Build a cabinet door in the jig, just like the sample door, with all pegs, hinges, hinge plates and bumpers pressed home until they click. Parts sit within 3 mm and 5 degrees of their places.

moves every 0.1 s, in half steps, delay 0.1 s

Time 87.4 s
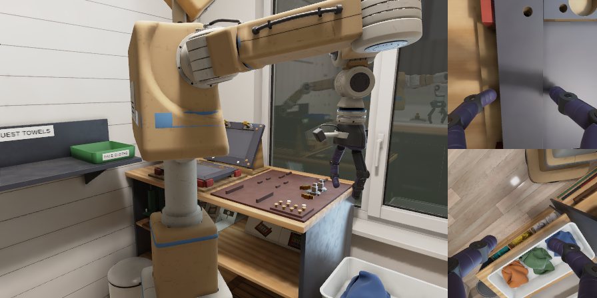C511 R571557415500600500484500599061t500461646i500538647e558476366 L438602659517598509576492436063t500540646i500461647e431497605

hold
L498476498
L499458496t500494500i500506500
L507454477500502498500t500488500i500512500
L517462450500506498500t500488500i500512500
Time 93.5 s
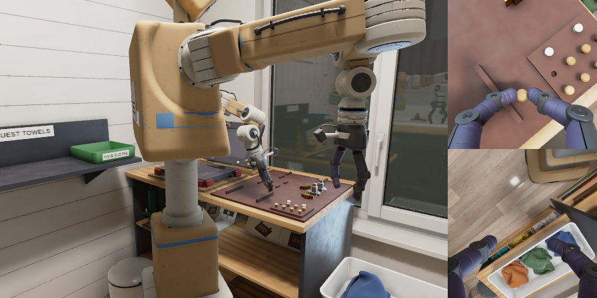C511 R571557415500600500484500599061t500461646i500538647e558476366 L544596537537592509524499403009t500513645i500487646e502515577

L405486588502462502500t500490496i500516493e481442549
L400490585502460502500t500489495i500517492e478448544
L399492581502462502500i500516493e466466542
L393492577500462502500e461466541
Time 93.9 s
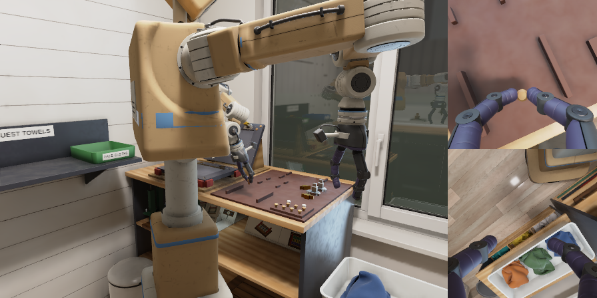C511 R571557415500600500484500599061t500461646i500538647e558476366 L522593557533592519551499414008t500513645i500487646e493504591

L390494573500462502500e453476537
L388494572502460502500e445486539
L388498566502462502500e430496538
L387500560502462500500t500488495i500517493
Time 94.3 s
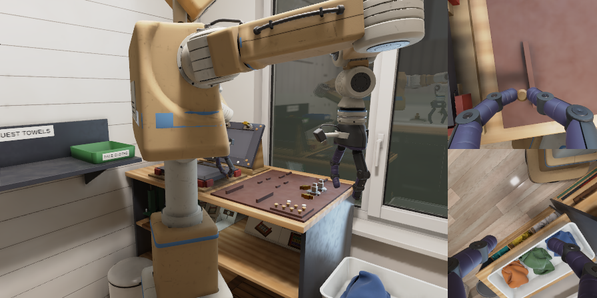C511 R571557415500600500484500599061t500461646i500538647e558476366 L503592570527593526570499429008t500513645i500487646e485501597

L391500552502464500500t500490496i500514494
L401504540500470502500t500494498i500509497e372504534
L422508528500478502500t500496499i500507498e366504525
L447508519502484500500t500495498e393500514
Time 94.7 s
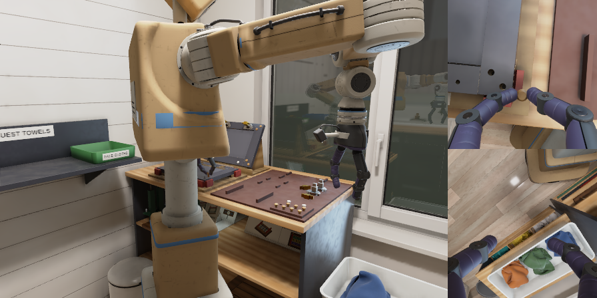C511 R571557415500600500484500599061t500461646i500538647e558476366 L480594580519593532586500448009t500513646i500487646e457501606

L473504511t500495498i500507498e441496506
Lt500494498i500508497e479496504
Lt500496499i500506498
hold
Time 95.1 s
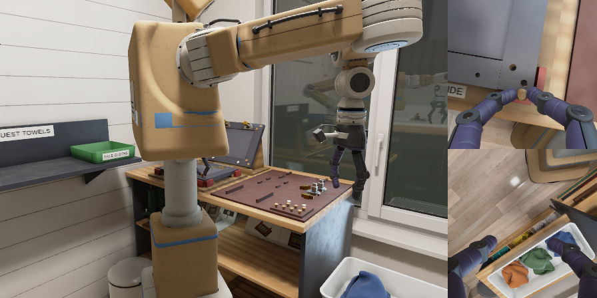C511 R571557415500600500484500599061t500461646i500538647e558476366 L477595582518593533587500451010t500513646i500486646e450501606

L500498500
L505502507i500505498
L511506517t500497498
L509506514t500497499i500504499
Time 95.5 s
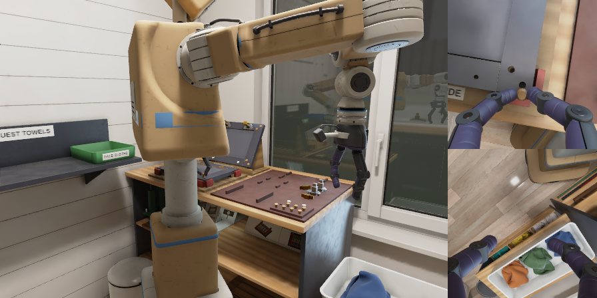C511 R571557415500600500484500599061t500461646i500538647e558476366 L478595584518593533587501452010t500513646i500486646e447500606

L503504505i500505498
L500502500t500496499
L498504498i500506498
L498506498
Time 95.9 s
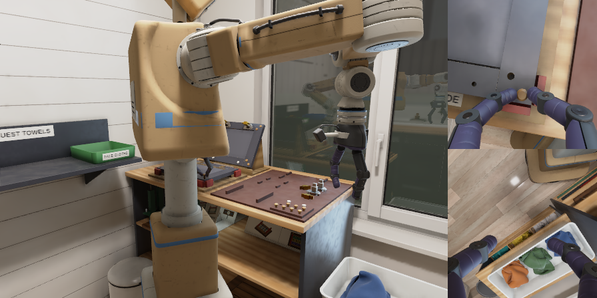C511 R571557415500600500484500599061t500461646i500538647e558476366 L479597585518593533587501451010t500513646i500486646e446500606

L498506498t500497499i500504499
L498504500t500499500i500501500
Lt500501500i500499500
Lt500504500i500497500
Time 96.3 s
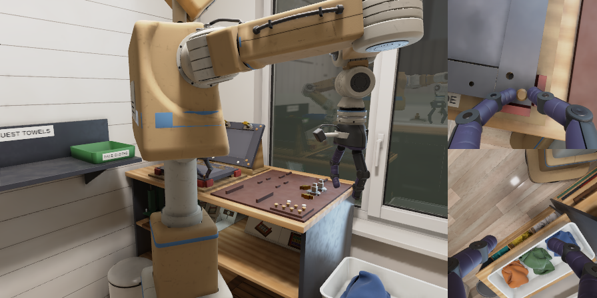C511 R571557415500600500484500599061t500461646i500538647e558476366 L479598584518593533587501451012t500514646i500485647e445500606

hold
Lt500502500
L498496498t500501500
L498490498
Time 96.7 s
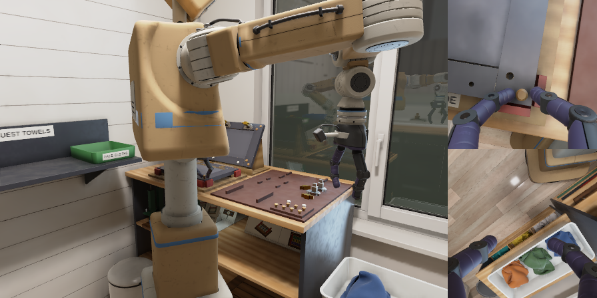C511 R571557415500600500484500599061t500461646i500538647e558476366 L479598584518593533587500451017t500517646i500483647e445500606

L498482498
L498480500
L498482500
hold
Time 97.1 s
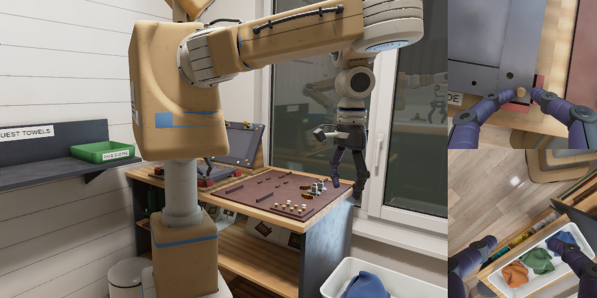C511 R571557415500600500484500599061t500461646i500538647e558476366 L479595584518593533587500451018t500518646i500483647e446500607

L496496499
L496498501
hold
hold
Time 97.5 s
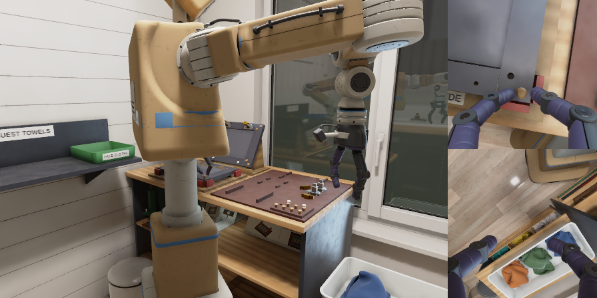C511 R571557415500600500484500599061t500461646i500538647e558476366 L479594584518593533587500451018t500518646i500483647e447499607

hold
hold
L498500500
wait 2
L496498499
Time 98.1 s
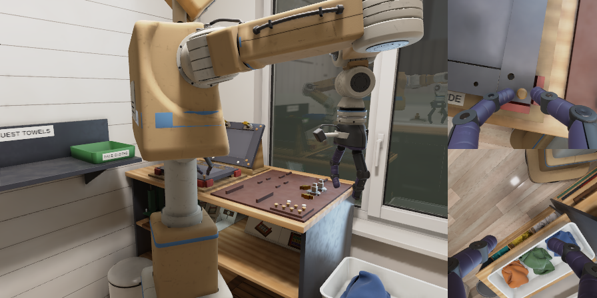C511 R571557415500600500484500599061t500461646i500538647e558476366 L479594585518593533587500451018t500518646i500483647e447499607

hold
hold
Lt500495500i500505500
hold
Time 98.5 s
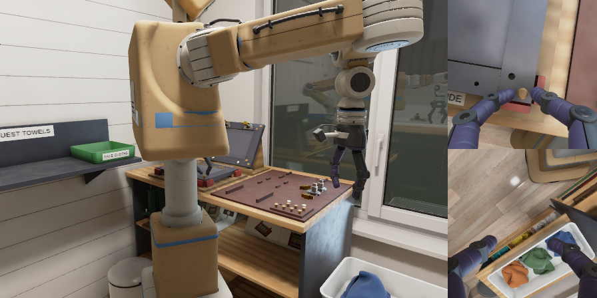C511 R571557415500600500484500599061t500461646i500538647e558476366 L479594585518593533587500451016t500517646i500484647e446499607

Lt500495500i500505500
Lt500495500i500505500
Lt500495500i500505500
Lt500495500i500505500
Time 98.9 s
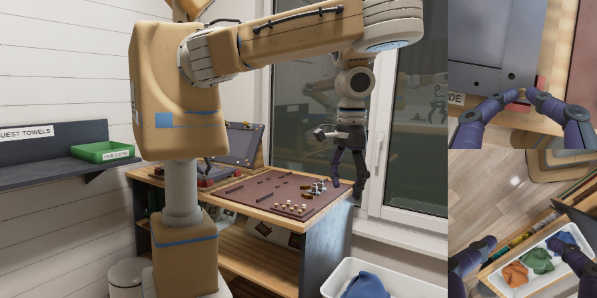C511 R571557415500600500484500599061t500461646i500538647e558476366 L479594585518593533587500451002t500510646i500490647e446499607

Lt500495500i500506500
Lt500496498i500506497
L498502498t500490495i500516492
L498512498498500498500t500495498i500508497
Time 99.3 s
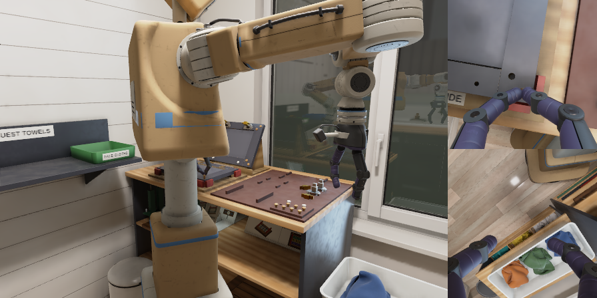C511 R571557415500600500484500599061t500461646i500538647e558476366 L479595584518593533587500451000t500506646i500494646e446499607

L498518498t500496499i500505498
L498520500t500494498i500509497
L498520500
L496524501
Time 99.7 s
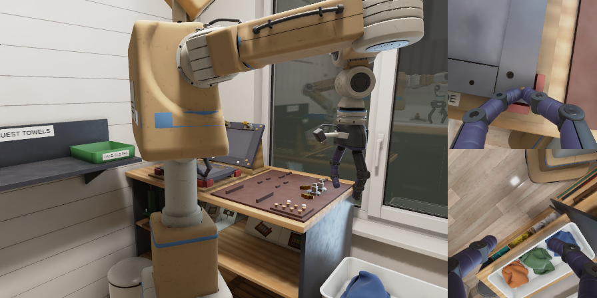C511 R571557415500600500484500599061t500461646i500538647e558476366 L479598584519592533587499452000t500506646i500492647e443500606

L498522500t500493497i500512495
Lt500493497i500515493
Lt500492497i500516493
Lt500492497i500518492
hold
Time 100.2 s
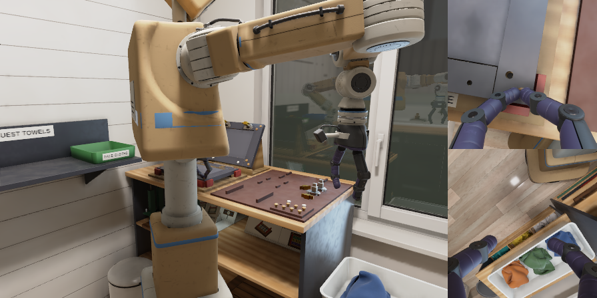C511 R571557415500600500484500599061t500461646i500538647e558476366 L479599584520592533588499452000t500505645i500490647e442500606

L496518499t500490496i500520491
L496524499i500522490
L496526499t500489495i500523489
Lt500488494i500524488
L496516499t500491496i500522490
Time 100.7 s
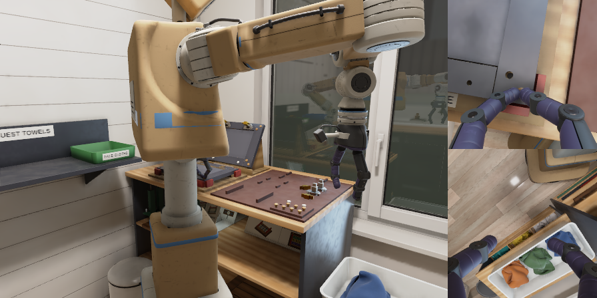C511 R571557414500600500484500599061t500461646i500538647e558476366 L479599584520592534588499452000t500504645i500490647e442500606

L494498499t500500499i500510495
L503482497497502503500t500511501i500496499
L515466495500506502500t500514501i500490499
L544462493502516500500i500487501
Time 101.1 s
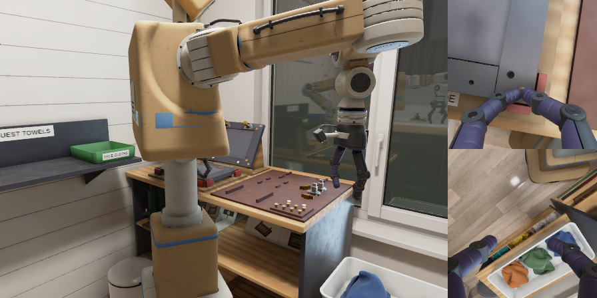C511 R571557415500600500484500599061t500461646i500538647e558476366 L480597584519593532587499451003t500510645i500491646e446500606

L574474487502528500500i500492501e578500498
L601486479502536500500
L609494468502542500500
L610498454500546500500
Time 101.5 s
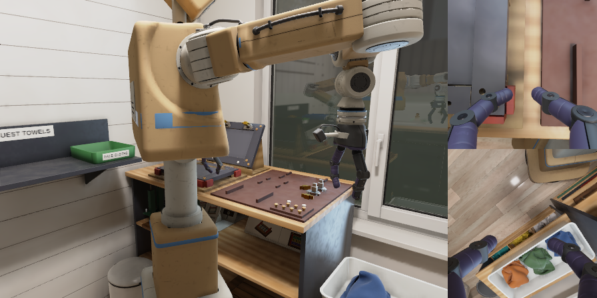C511 R571557415500600500484500599061t500461646i500538647e558476366 L493592581524593529577499436022t500519646i500481647e458500606

L606500445500548500500
L602502436500548500500
L597504427500550500500
L595504418498552498500
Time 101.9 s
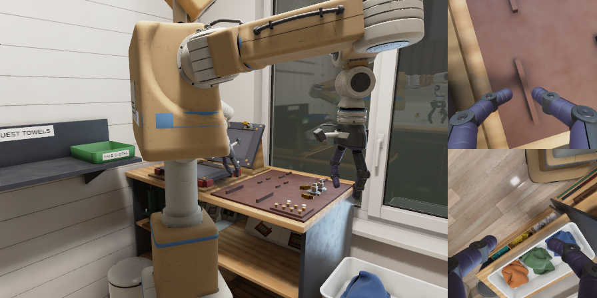C511 R571557415500600500484500599061t500461646i500538647e558476366 L518593568533593518548500412022t500519646i500481647e478503600

L585504416498550498500e568506461
L575508410498550500500
L570508402500550500500
L561508396498548498500
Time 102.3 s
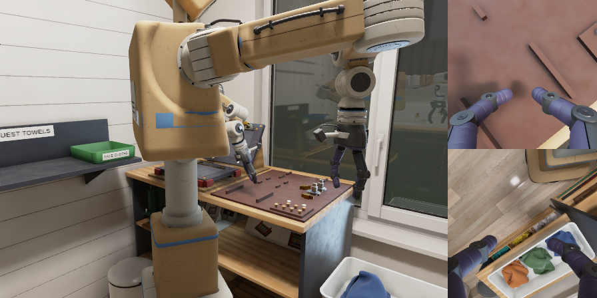C511 R571557415500600500484500599061t500461646i500538647e558476366 L536595550537593505514500401022t500519646i500481647e493505591

L556510389498548498500
L545512393498544500500
L534512399500540500500
L522512417500532498500
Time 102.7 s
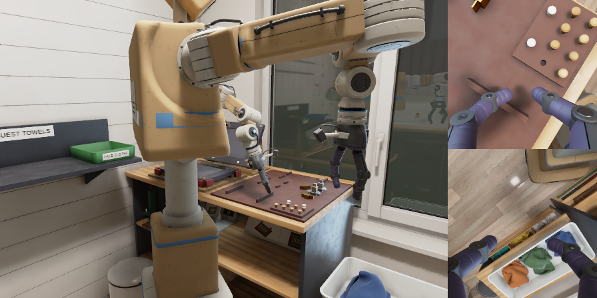C511 R571557415500600500484500599061t500461646i500538647e558476366 L547598530537593494485500401022t500519646i500481647e502508581

L511514439498522498500
L504510464498512500500
L499504487
hold
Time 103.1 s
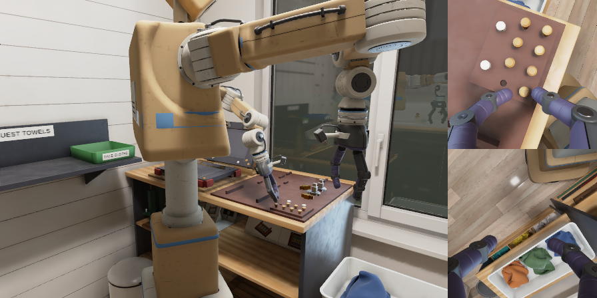C511 R571557415500600500484500599061t500461646i500538647e558476366 L550601516535593488468500405022t500519646i500481647e508511571

hold
hold
hold
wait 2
L497498503
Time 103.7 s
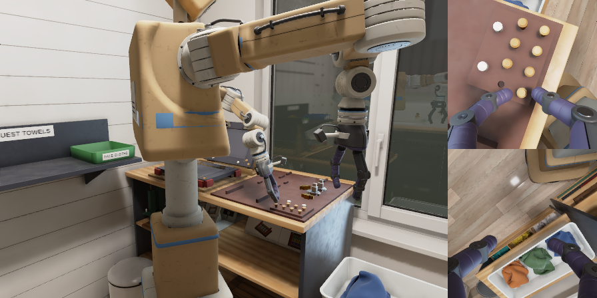C511 R571557415500600500484500599061t500461646i500538647e558476366 L550601516535593488468500405022t500519646i500481647e508511572

hold
hold
hold
L496506499
L496514499500500498500
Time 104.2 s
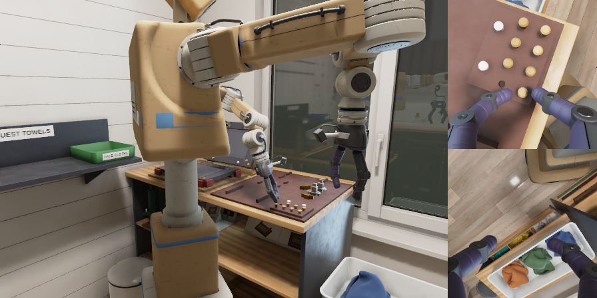C511 R571557415500600500484500599061t500461646i500538647e558476366 L550601517535593488468500405022t500519646i500481647e508511572

L496520501
L498520502
L498516502
L498512502t500495500i500505500
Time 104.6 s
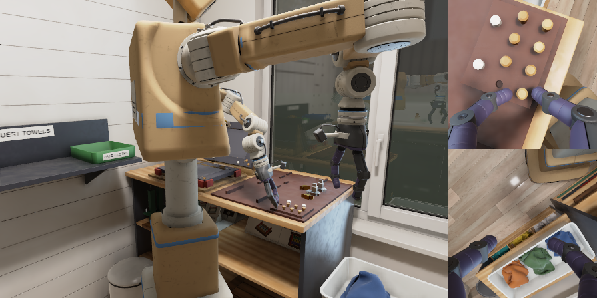C511 R571557415500600500484500599061t500461646i500538647e558476366 L550605516536593488468500405022t500519646i500481647e507513571

hold
Lt500495500i500505500
Lt500496499i500507498
Lt500494498i500510497
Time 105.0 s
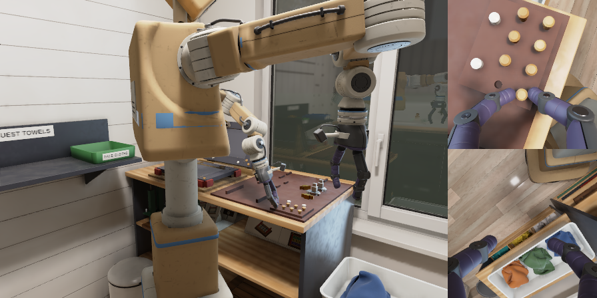C511 R571557415500600500484500599061t500461646i500538647e558476366 L550607517536593488468500405012t500514646i500485647e507514571

L498490500t500493497i500511496
L498482502t500492497i500511496
L498470502t500493498i500508497
L495464503t500494498
